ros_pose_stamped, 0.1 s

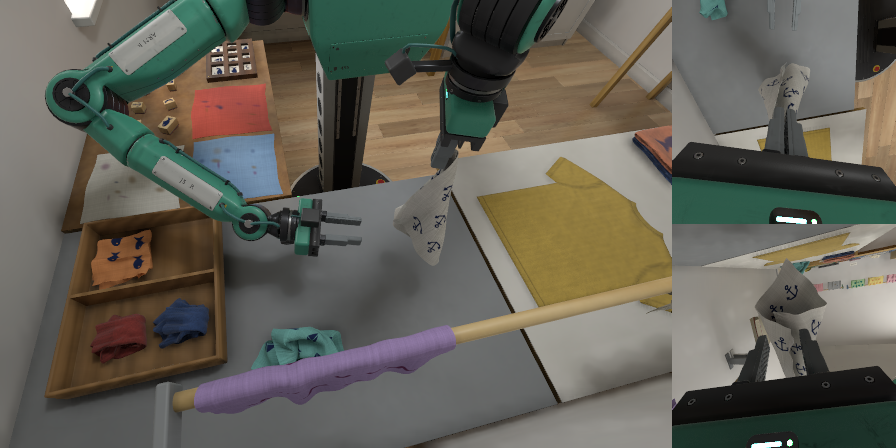R 520 -151 160, 26 96 -10, -96 26 -1, 37. L 545 -45 377, -1 0 -100, -92 39 1, 2. Base. Camera 826 -283 719, -50 15 -85, 24 97 3
right_pose: {position: {x: 0.5203, y: -0.1506, z: 0.1602}, orientation: {x: -0.451, y: 0.587, z: 0.406, w: 0.536}}
right_gripper: {position: 0.0366}
left_pose: {position: {x: 0.5449, y: -0.0446, z: 0.3767}, orientation: {x: 0.554, y: -0.833, z: -0.003, w: 0.005}}
left_gripper: {position: 0.0018}
base: {forward: 0.0000, left: 0.0000, turn_left: 0.000}

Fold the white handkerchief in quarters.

right_pose: {position: {x: 0.5204, y: -0.1501, z: 0.1602}, orientation: {x: -0.451, y: 0.587, z: 0.406, w: 0.536}}
left_pose: {position: {x: 0.5446, y: -0.0438, z: 0.3766}, orientation: {x: 0.553, y: -0.833, z: -0.003, w: 0.005}}
left_gripper: {position: 0.0000}
